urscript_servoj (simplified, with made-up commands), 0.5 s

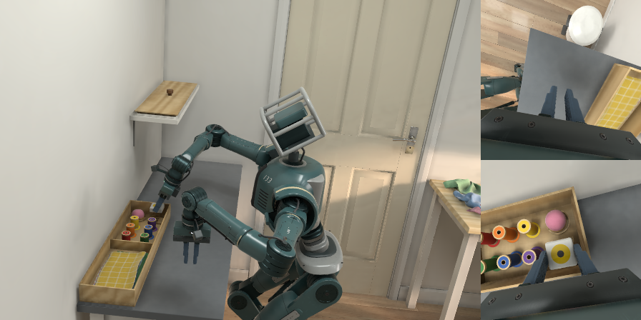R joints 102 28 -101 100 -105 77 79, 532 -90 854, 42 -3 -91, -8 -100 0, 49. L joints 103 78 -85 115 -80 105 -51, 369 366 914, 0 1 -100, 100 1 0, 17. Torso joints 247. Base. Camera 314 1636 1752, -5 -93 -36, -100 2 9
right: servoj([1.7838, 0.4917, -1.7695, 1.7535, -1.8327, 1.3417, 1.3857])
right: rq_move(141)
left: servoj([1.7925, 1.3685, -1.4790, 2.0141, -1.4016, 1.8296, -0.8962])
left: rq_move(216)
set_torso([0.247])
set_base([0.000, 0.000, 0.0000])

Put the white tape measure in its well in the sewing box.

right: servoj([1.7745, 0.4934, -1.7749, 1.7551, -1.8440, 1.3345, 1.3893])
right: rq_move(165)
